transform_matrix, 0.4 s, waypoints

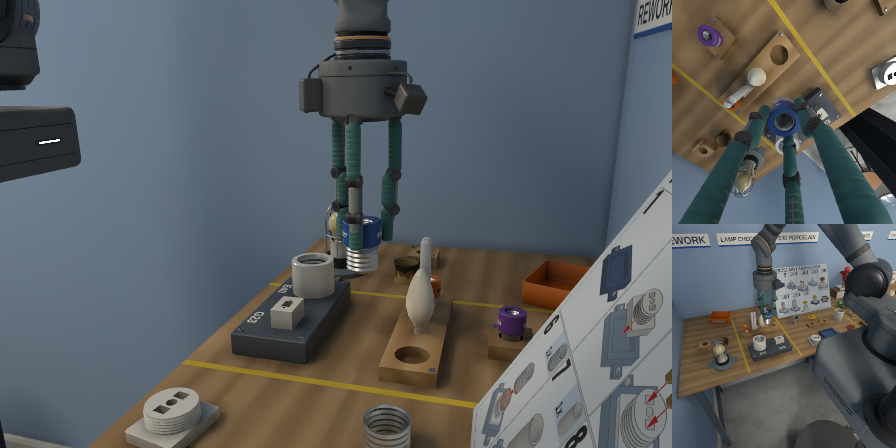R 546 168 148, -1 -1 -100, -1 -100 1, 46. Camera 687 -436 326, -27 93 -26, 96 27 -2
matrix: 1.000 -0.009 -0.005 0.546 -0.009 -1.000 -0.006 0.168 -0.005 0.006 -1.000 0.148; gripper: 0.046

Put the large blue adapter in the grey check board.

matrix: 0.979 0.202 -0.013 0.475 0.202 -0.979 -0.008 0.221 -0.014 0.005 -1.000 0.159; gripper: 0.043
